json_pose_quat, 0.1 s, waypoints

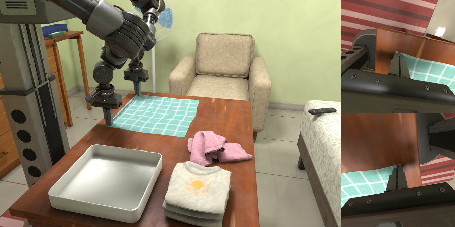R 231 -46 13, 0 0 -100, -99 12 0, 2. L 261 281 13, 0 0 -100, 99 -12 0, 2. Camera 615 -944 510, -13 89 -44, 99 15 0
{"right": {"position": [0.231, -0.046, 0.013], "rotation": [0.001, -0.665, 0.747, 0.002], "gripper": 0.002}, "left": {"position": [0.261, 0.281, 0.013], "rotation": [0.001, -0.748, -0.664, 0.000], "gripper": 0.002}}

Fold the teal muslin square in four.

{"right": {"position": [0.236, -0.045, 0.028], "rotation": [0.000, -0.663, 0.749, 0.001], "gripper": 0.000}, "left": {"position": [0.266, 0.282, 0.023], "rotation": [0.002, -0.746, -0.666, 0.000], "gripper": 0.000}}
